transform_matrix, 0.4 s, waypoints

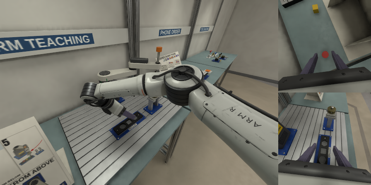R 565 -47 93, 31 -50 -81, -85 -52 0, 75. L 426 642 52, 7 -25 -97, -96 -29 0, 61. Base. Camera 156 -19 506, 81 -18 -56, -22 -98 0
right matrix: 0.423 -0.852 0.309 0.565 -0.690 -0.523 -0.500 -0.047 0.588 -0.002 -0.809 0.093; gripper: 0.075
left matrix: 0.282 -0.957 0.074 0.426 -0.924 -0.291 -0.249 0.642 0.259 0.001 -0.966 0.052; gripper: 0.061
base: 0.000 0.000 0.000

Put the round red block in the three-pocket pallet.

right matrix: 0.508 -0.801 0.318 0.564 -0.671 -0.599 -0.437 -0.053 0.540 0.009 -0.841 0.101; gripper: 0.078
left matrix: 0.282 -0.957 0.074 0.425 -0.924 -0.291 -0.248 0.642 0.259 0.002 -0.966 0.034; gripper: 0.056
